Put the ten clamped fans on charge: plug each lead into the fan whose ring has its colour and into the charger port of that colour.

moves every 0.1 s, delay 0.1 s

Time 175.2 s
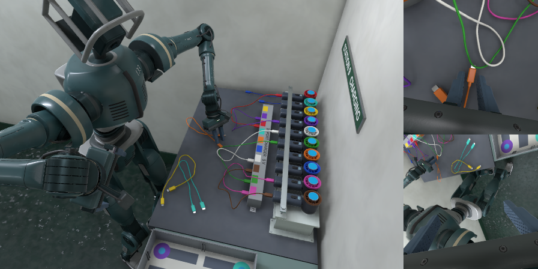C543 R444640357505581559469557424110e372613346 L516750493521594472419500441022e499657571

L500511498
L500507500500500500478
hold
L500501500
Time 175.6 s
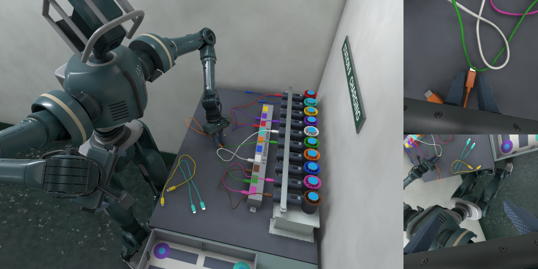C543 R444640357505581559469557424110e372613346 L516754493520594472419500441014e500659570

hold
hold
hold
L498495503
L496487505500499500500
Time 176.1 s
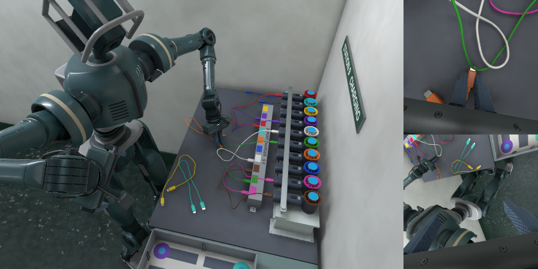C543 R444640357505581559469557424110e372613346 L516754493520594472419500441012e500659570

L496471503500497500500
L499457498500494500500
L506450490500490500500
L514451481500485500500
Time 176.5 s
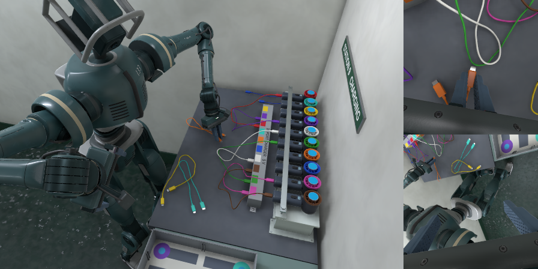C543 R444640357505581559469557424110e372613346 L515742494522594473422500437012e497653573

L525461473500483500500
L535472466500482500500
L542483462500481500500
L544492461500481500500e535522456
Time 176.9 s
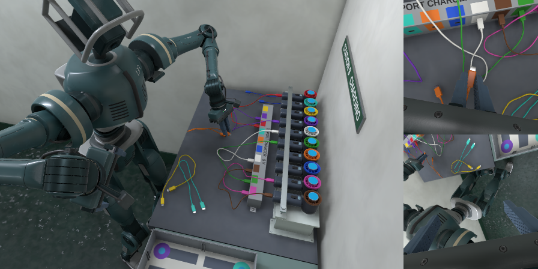C543 R444640357505581559469557424110e372613346 L525725483527594479440500420012e503656567

L545498462499482500500e531517454
L545501463499482500500e527514452
L544503465500485499500
L542505469500489499500
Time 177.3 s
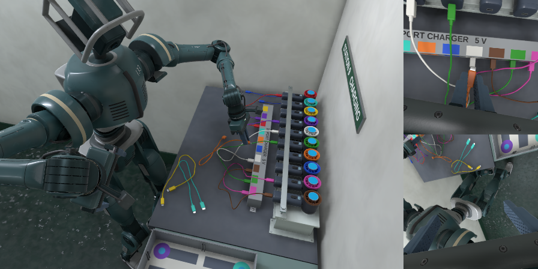C543 R444640357505581559469557424110e372613346 L544723466531594487464499407012e517665547

L537508479500493499500
L531509488
L522507494
L514503498
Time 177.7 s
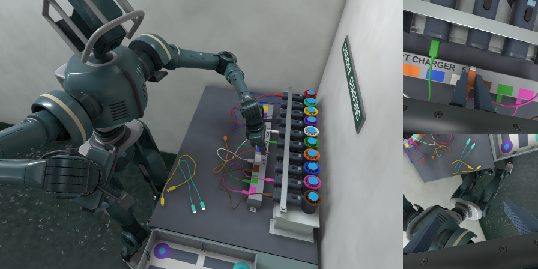C543 R444640357505581559469557424110e372613346 L561727455533594492475500403012e522669531

L507501499
hold
hold
hold
